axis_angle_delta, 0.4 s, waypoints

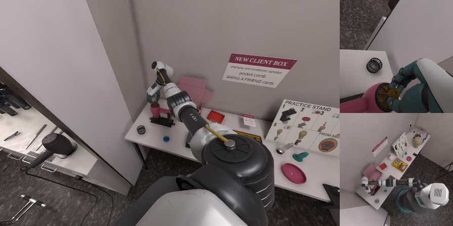R 554 -415 203, 1 1 -100, 27 96 1, 13, tips 15 33 124, 24 61 125, 6 61 125, -10 42 56, -22 41 51. Base. Head -45 47. Camera 49 -62 738, 48 -48 -73, -71 -71 0

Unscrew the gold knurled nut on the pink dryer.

position: 0.0 0.0 0.1; rotation: -0.40 0.92 -0.01 0.3; gripper: 0.0; thumb: 0.2 2.1 -0.8; index: -0.2 -1.1 -0.4; middle: 0.0 -0.9 -0.4; ring: 0.0 0.0 0.0; little: 0.0 0.0 0.0
base: 0.0 0.0 0.0
head: 0.2 -0.1
